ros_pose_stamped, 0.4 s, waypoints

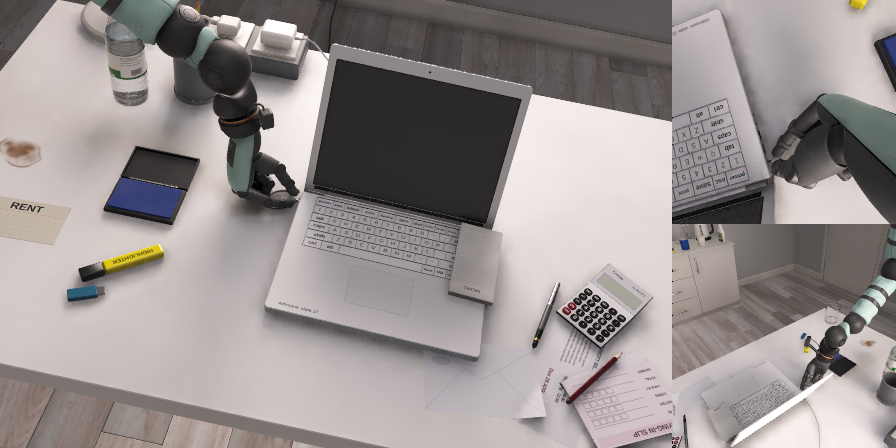R 283 -166 747, 77 -7 -64, -62 -35 -71, 0, tips 14 37 124, 21 54 126, 5 45 65, -12 42 58, -28 39 53. Base. Camera 76 -983 1628, 23 63 -74, 97 -22 11
pose: {position: {x: 0.2826, y: -0.1660, z: 0.7470}, orientation: {x: -0.733, y: 0.529, z: -0.368, w: 0.216}}
gripper: {position: 0.0000}
thumb: {thumb_x: 0.0139, thumb_y: 0.0372, thumb_z: 0.1244}
index: {index_x: 0.0210, index_y: 0.0539, index_z: 0.1257}
middle: {middle_x: 0.0050, middle_y: 0.0446, middle_z: 0.0652}
ring: {ring_x: -0.0116, ring_y: 0.0419, ring_z: 0.0576}
little: {little_x: -0.0276, little_y: 0.0395, little_z: 0.0531}
base: {forward: 0.0000, left: 0.0000, turn_left: 0.000}

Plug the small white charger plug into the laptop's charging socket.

pose: {position: {x: 0.2839, y: -0.1665, z: 0.7470}, orientation: {x: -0.735, y: 0.527, z: -0.368, w: 0.217}}
thumb: {thumb_x: 0.0165, thumb_y: 0.0444, thumb_z: 0.1223}
index: {index_x: 0.0200, index_y: 0.0471, index_z: 0.1234}
middle: {middle_x: 0.0050, middle_y: 0.0441, middle_z: 0.0656}
ring: {ring_x: -0.0116, ring_y: 0.0419, ring_z: 0.0575}
little: {little_x: -0.0272, little_y: 0.0389, little_z: 0.0531}
base: {forward: -0.0001, left: -0.0001, turn_left: 0.001}
